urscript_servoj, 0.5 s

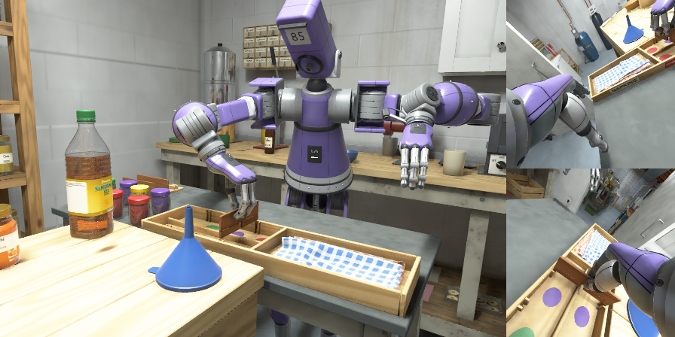R joints 106 26 -75 53 109 -69 -60, 633 -94 85, 0 5 -100, 19 98 5, 0, tips 15 39 125, 20 54 127, 4 54 125, -13 52 122. L joints 117 78 -86 126 62 -63 48, 492 268 162, 9 -1 -100, -99 11 -9, 96, tips 15 12 123, 21 -106 124, 4 -106 125, -12 -107 121. Torso joints 415. Base. Camera 1385 151 333, -94 -27 -18, -28 96 3
servoj([1.8422, 0.4621, -1.3054, 0.9328, 1.9105, -1.2117, -1.0392]) # right
rq_move(255) # right
set_thumb([0.015, 0.039, 0.125]) # right
set_index([0.020, 0.054, 0.127]) # right
set_middle([0.004, 0.054, 0.125]) # right
set_ring([-0.013, 0.052, 0.122]) # right
servoj([2.0446, 1.3632, -1.4927, 2.2075, 1.0859, -1.1036, 0.8444]) # left
rq_move(0) # left
set_thumb([0.015, 0.012, 0.123]) # left
set_index([0.021, -0.106, 0.124]) # left
set_middle([0.004, -0.106, 0.125]) # left
set_ring([-0.012, -0.107, 0.121]) # left
set_torso([0.415])
set_base([0.000, 0.000, 0.0000])

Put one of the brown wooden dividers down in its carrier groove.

servoj([1.8250, 0.4695, -1.3044, 0.9498, 1.9002, -1.1857, -1.0353]) # right
rq_move(254) # right
set_thumb([0.016, 0.062, 0.116]) # right
set_index([0.020, 0.037, 0.120]) # right
set_middle([0.004, 0.050, 0.124]) # right
set_ring([-0.012, 0.049, 0.120]) # right
set_middle([0.004, -0.107, 0.125]) # left
